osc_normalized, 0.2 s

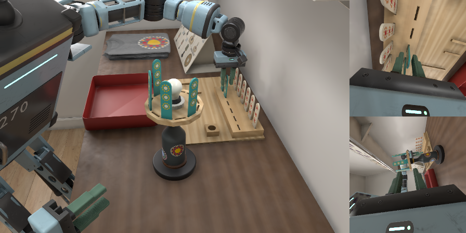R 434 -175 230, 28 96 -1, 0 -1 -100, 30. L 526 551 104, 0 0 -100, -89 -46 0, 22. Base. Camera 698 -452 695, -29 74 -61, 93 36 -1

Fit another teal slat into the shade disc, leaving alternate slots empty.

[0.000, 0.000, 0.000, 0.000, 0.000, 0.000, 0.46, 0.002, 0.002, -0.025, 0.002, -0.008, 0.000, 0.59, 0.000, 0.000, 0.000]
